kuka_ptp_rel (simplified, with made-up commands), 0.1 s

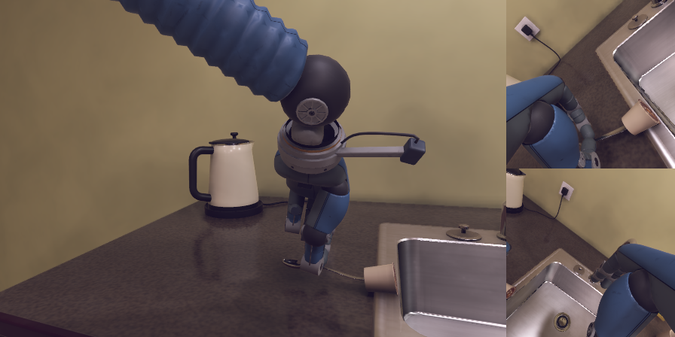R joints 154 58 28 103 -84 -50 35, 693 -485 296, 0 0 -100, 100 0 0, 154, tips 26 -17 196, 37 167 199, 7 168 200, -22 168 194. L joints 108 -17 44 65 -92 -52 83, 781 -155 30, 1 16 -99, -100 4 0, 0, tips 30 -63 176, 34 -83 178, 11 -70 111, -19 -66 99. Torso joints 345. Camera 232 -199 279, 96 25 -14, 25 -97 -4

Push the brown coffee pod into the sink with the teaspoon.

L: PTP_REL {A1 -0.77, A2 -0.24, A3 1.11, A4 -0.99, A5 -0.68, A6 -0.99, A7 -0.46}
L: GRIP(0.3)
